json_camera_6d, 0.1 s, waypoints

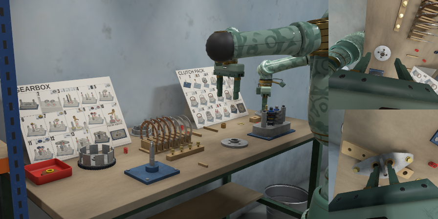R 521 -4 1898, 1 98 20, -18 20 -96, 24. L 242 -56 1390, 0 98 22, -66 -17 73, 67. Base. Camera 466, 0 -98 -22
{"right": {"position": [0.521, -0.004, 1.898], "rotation": [0.984, 0.030, -0.174, -0.177, 0.202, -0.963], "gripper": 0.024}, "left": {"position": [0.242, -0.056, 1.390], "rotation": [-0.753, 0.142, -0.642, -0.658, -0.170, 0.734], "gripper": 0.067}, "base": [0.000, 0.000, 0.000]}

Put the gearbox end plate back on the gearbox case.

{"right": {"position": [0.521, 0.000, 1.898], "rotation": [0.983, 0.034, -0.180, -0.184, 0.204, -0.962], "gripper": 0.024}, "left": {"position": [0.241, -0.056, 1.390], "rotation": [-0.753, 0.143, -0.642, -0.658, -0.170, 0.734], "gripper": 0.067}, "base": [0.000, 0.000, 0.000]}
